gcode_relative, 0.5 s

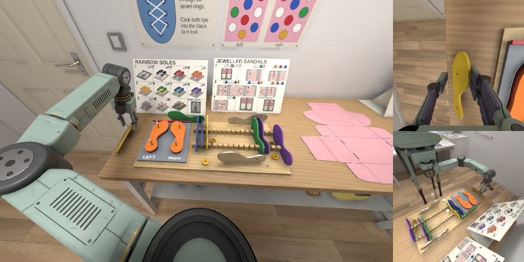R 704 364 62, 0 19 -98, 0 -98 -19, 46. Base. Head 3 45. Camera 237 4 496, 71 4 -71, 5 -100 0

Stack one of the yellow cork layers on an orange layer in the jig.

G91 G1 X-39.6 Y-6.2 Z-26.5 A-9.5 B0.1 C3.6 S64.1
